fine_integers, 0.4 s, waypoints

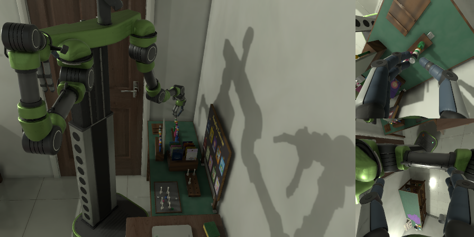R 188 -403 1703, -23 36 -90, 56 -71 -42, 126, tips 0 -75 146, 12 74 147, -12 74 147. L 47 717 889, -5 -24 -97, 20 95 -24, 17, tips 0 18 146, 12 -16 146, -12 -17 146. Base. Camera 1021 -940 2165, -42 71 -56, 83 55 9
18841,-40290,170320,-25614,-8805,1358,12610,0,-7485,14559,1152,7364,14674,-1151,7363,14674,4654,71730,88940,-3148,-30770,3799,1741,0,1805,14563,1152,-1631,14627,-1152,-1662,14636,0,0,0

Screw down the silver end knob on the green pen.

18846,-40295,170318,-25604,-8805,1348,12610,0,-7483,14560,1151,7360,14675,-1152,7360,14675,4585,71579,89025,-3094,-30766,3795,1787,0,1848,14557,1152,-1653,14608,-1151,-1650,14641,5,-4,-2
